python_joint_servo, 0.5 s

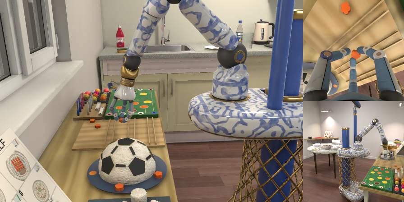R joints -18 39 -30 119 60 23 98, 509 -46 72, 22 1 -97, -90 -37 -21, 22, tips 0 -17 145, 18 8 146, -18 9 146. Torso joints 577. Base. Camera 405 1156 536, -2 -95 -31, -100 3 -2
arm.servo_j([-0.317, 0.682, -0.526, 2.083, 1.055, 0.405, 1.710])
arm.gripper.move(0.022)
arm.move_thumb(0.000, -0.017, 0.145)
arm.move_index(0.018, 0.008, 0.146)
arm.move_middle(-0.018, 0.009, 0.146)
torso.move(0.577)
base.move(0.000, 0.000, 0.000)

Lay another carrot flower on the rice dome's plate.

arm.servo_j([-0.389, 0.572, -0.481, 2.146, 0.773, 0.392, 1.345])
arm.gripper.move(0.008)
arm.move_index(0.014, 0.008, 0.144)
arm.move_middle(-0.014, 0.008, 0.144)
